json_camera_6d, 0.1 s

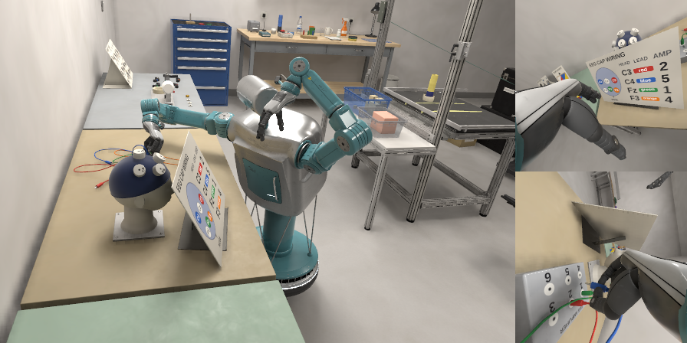R -427 -55 1545, -37 93 -7, 70 23 -68, 1, tips 18 33 107, 19 54 110, 6 45 63. L 45 -132 1320, -8 89 45, 63 -30 72, 96, tips 15 12 123, 21 -106 124, 4 -106 125. Base. Camera 793, 8 -89 -45
{"right": {"position": [-0.427, -0.055, 1.545], "rotation": [0.613, 0.304, 0.729, 0.698, 0.225, -0.680], "gripper": 0.001, "thumb": [0.018, 0.033, 0.107], "index": [0.019, 0.054, 0.110], "middle": [0.006, 0.045, 0.063]}, "left": {"position": [0.045, -0.132, 1.320], "rotation": [-0.771, -0.340, 0.538, 0.631, -0.299, 0.716], "gripper": 0.096, "thumb": [0.015, 0.012, 0.123], "index": [0.021, -0.106, 0.124], "middle": [0.004, -0.106, 0.125]}, "base": [0.000, 0.000, 0.000]}

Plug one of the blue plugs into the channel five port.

{"right": {"position": [-0.421, -0.052, 1.540], "rotation": [0.500, 0.336, 0.798, 0.770, 0.249, -0.588], "gripper": 0.000, "thumb": [0.018, 0.038, 0.104], "index": [0.020, 0.046, 0.105], "middle": [0.006, 0.045, 0.063]}, "left": {"position": [0.045, -0.132, 1.320], "rotation": [-0.771, -0.339, 0.538, 0.631, -0.300, 0.715], "gripper": 0.096, "thumb": [0.015, 0.012, 0.123], "index": [0.021, -0.106, 0.124], "middle": [0.004, -0.106, 0.125]}, "base": [0.000, 0.000, 0.000]}
